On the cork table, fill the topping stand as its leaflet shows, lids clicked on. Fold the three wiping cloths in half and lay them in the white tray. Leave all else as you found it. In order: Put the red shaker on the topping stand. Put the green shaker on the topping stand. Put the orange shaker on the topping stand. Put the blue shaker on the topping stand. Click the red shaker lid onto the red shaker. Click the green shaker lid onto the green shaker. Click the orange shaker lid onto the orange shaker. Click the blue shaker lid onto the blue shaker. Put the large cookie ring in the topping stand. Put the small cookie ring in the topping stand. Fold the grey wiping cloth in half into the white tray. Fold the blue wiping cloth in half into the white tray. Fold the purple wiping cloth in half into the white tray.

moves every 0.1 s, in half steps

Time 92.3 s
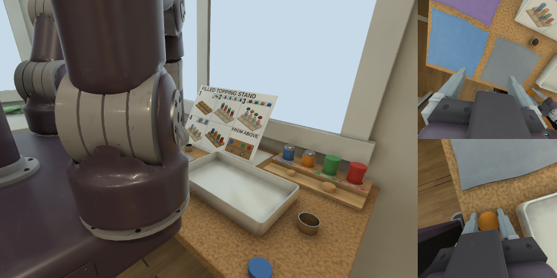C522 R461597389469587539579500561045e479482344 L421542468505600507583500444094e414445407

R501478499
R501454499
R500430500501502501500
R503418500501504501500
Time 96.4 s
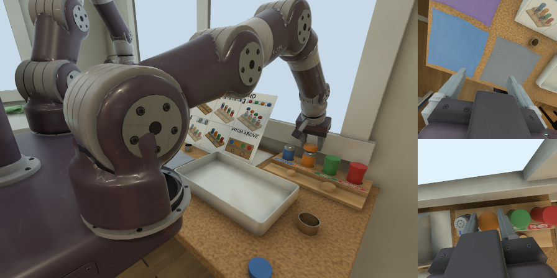C522 R595573421533586538576500435045e533488357 L421542468505600507583500444094e413444406

R499508496
R499508496
R497510497
R499510499500500503500
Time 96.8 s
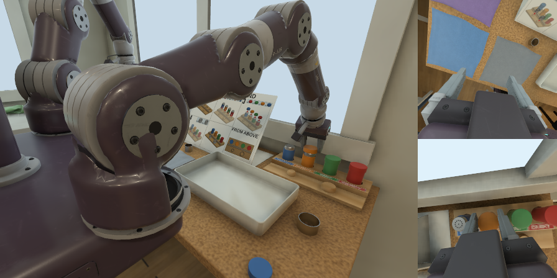C522 R595575421533586538576500435045e533489357 L421542468505600507583500444094e413444406

R499510499
R500506497500500500500
R500504497
hold
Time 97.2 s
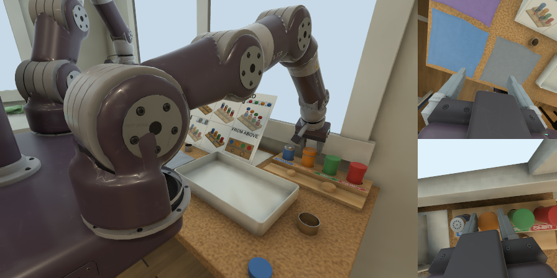C522 R595577421532587538576500435045e533491358 L421542468505600507583500444094e413444406

hold
hold
R500500497
R500504497
R500506497
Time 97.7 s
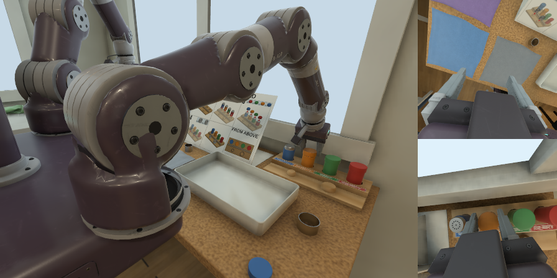C522 R595578421532587538576500435045e534491358 L421542468505600507583500444094e413444406

R499506499
R499508499
R499510499
R499514499
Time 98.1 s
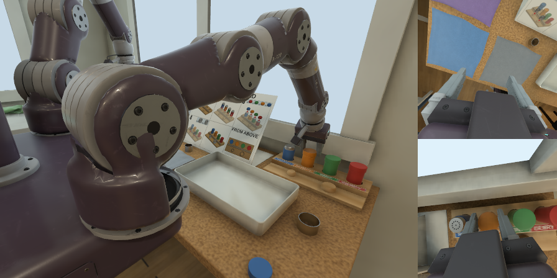C522 R595578421533586538576500435045e534492358 L421542468505600507583500444094e414444407

R499516499
R500518497
R500520497
R500522497
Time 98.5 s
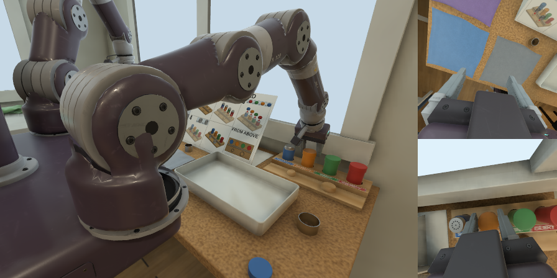C522 R595578421533586538576500435045e534492358 L421542468505600507583500444094e414444407

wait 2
R500516497
R500512497
R499508499
R499502499
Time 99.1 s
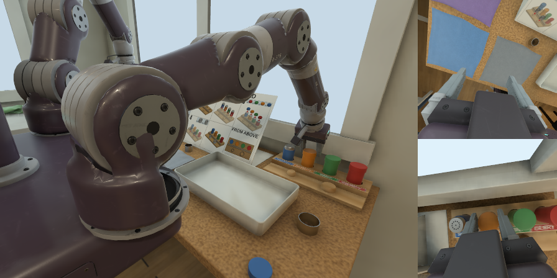C522 R595578421533587538576500435045e534492358 L421542468505600507583500444094e414444407

R500498497
R500492497
R500488497
R499484499
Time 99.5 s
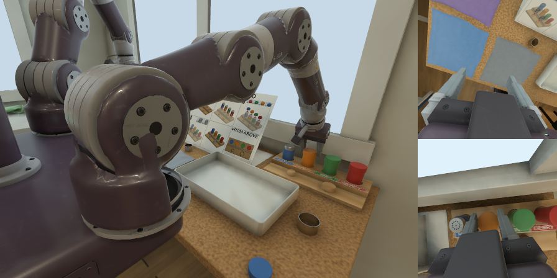C522 R595578421532587538576500435045e533491358 L421542468505600507583500443094e414444406

R497488497
hold
hold
hold
R500502497
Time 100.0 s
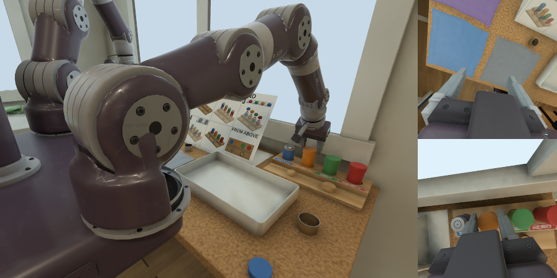C522 R595576421532587538576500435045e533490358 L421542468505600507583500444094e413444406

R500506497
R499508499
R499506499
hold
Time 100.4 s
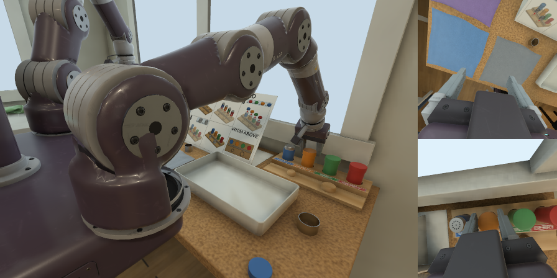C522 R595578421532587538576500435045e533492358 L421542468505600507583500444094e413444406

hold
hold
R500498497500500500511
hold
hold
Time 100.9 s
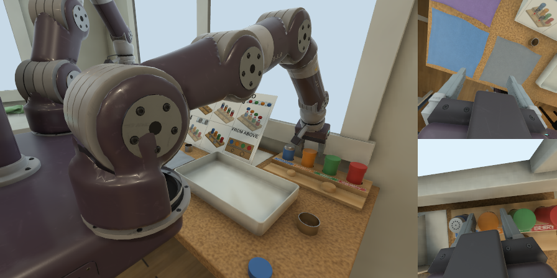C522 R595578421532587538576500435056e534492358 L421542468505600507583500444094e413444406

hold
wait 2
R488484484
R474468467500498500500
R459454448500496500500
